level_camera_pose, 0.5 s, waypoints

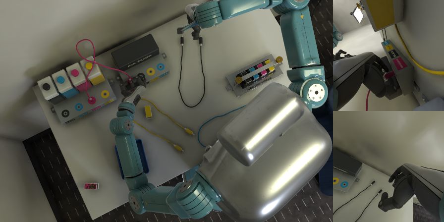R 85 1152 510, 1 97 -24, -21 24 95, 23, tips 16 18 107, 17 68 108, 6 43 75. L -152 1346 386, -41 39 83, -89 5 -46, 12, tips 17 -28 106, 17 -66 108, 7 -44 68. Base. Camera 1407, 0 98 18, 100 0 0
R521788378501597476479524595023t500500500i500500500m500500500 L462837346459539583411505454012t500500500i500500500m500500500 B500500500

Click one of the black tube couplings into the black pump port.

R521779378498597474516526595015t501507499i500497500m500501500 L464835343459539583411505454011t500499500i500499500m500501505
